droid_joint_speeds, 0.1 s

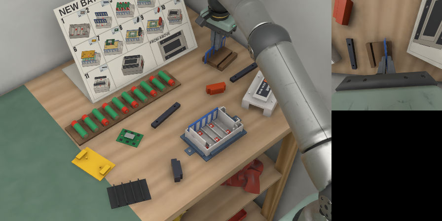R joints 18 70 -15 39 15 72 50, 706 -283 51, 0 0 -100, 98 20 0, 3. Torso joints 525. Base. Camera -104 582 1065, 51 -41 -75, -63 -78 0

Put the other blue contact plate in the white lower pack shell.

[0.00, 0.00, 0.00, 0.00, 0.00, 0.00, 0.00, 1.00, 0.000, 0.000, 0.000, 0.00]
